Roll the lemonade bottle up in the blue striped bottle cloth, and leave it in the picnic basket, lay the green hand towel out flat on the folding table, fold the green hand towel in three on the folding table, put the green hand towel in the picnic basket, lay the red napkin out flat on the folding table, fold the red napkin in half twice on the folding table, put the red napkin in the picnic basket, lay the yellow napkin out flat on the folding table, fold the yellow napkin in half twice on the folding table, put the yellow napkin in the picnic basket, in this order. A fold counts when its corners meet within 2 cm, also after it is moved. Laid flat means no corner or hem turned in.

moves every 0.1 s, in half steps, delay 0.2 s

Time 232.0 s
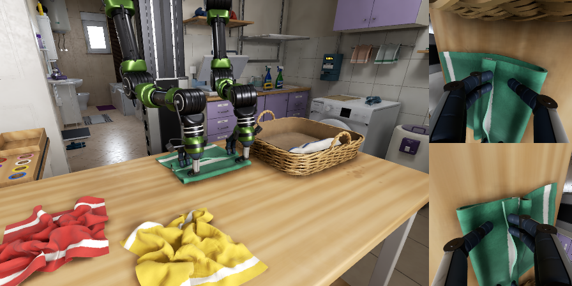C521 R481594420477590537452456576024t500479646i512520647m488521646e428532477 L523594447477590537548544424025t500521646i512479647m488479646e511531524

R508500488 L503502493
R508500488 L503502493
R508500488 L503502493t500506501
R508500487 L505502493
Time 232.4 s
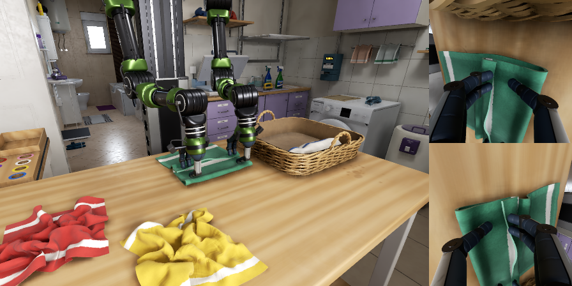C521 R482594418477590537452456576026t500478645i512520647m488521646e429531476 L524594445477590537548544424025t500521645i512479647m488479646e512531523

R508500487 L505502493
R506500489 L505502493t500506502
R508500488t500498501 L505502493
R508500488 L505502493
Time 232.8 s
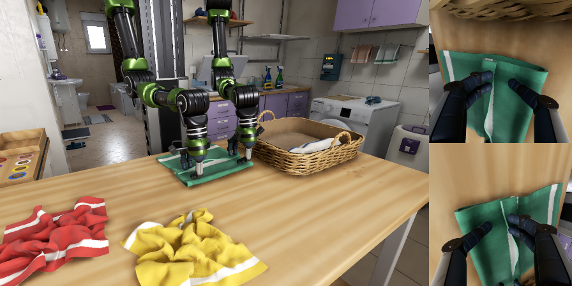C521 R484594416477590537452456576026t500478645i512520647m488521646e431531474 L525594444477590537548544424026t500522645i512479647m488479646e512530522

R508500488 L503502493t500507502
R508500488 L503502493
R508500488 L503502493
R508500488t500497501 L505502493
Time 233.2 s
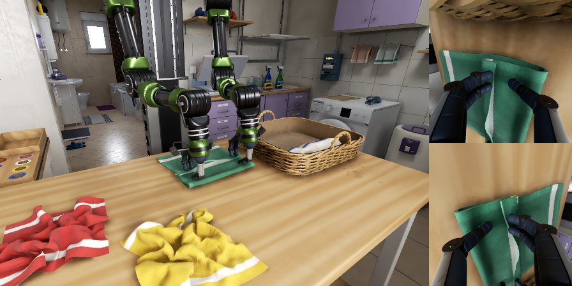C521 R485594414477590537452456576025t500478645i512520647m488521646e433530472 L525594443477590537548543424026t500522646i512479647m488479646e513530520

hold
R503500495
Lt500506501
L500502500
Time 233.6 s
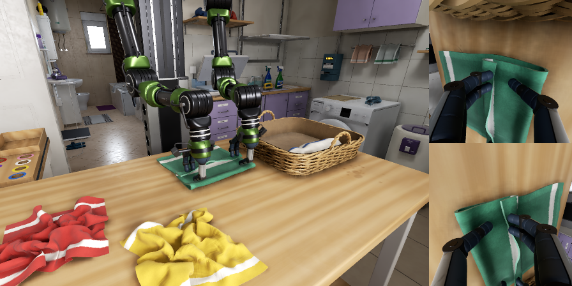C521 R486594412477590537452456576025t500478645i512520647m488521646e434529470 L526594442477590537548543424026t500522646i512479647m488479646e513529519

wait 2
R500502502498500500500
R498502502493500497500 L498504502493500497500
R499502504489500494500 L499504504489500494500
R497502505484500490500 L497504505484500490500
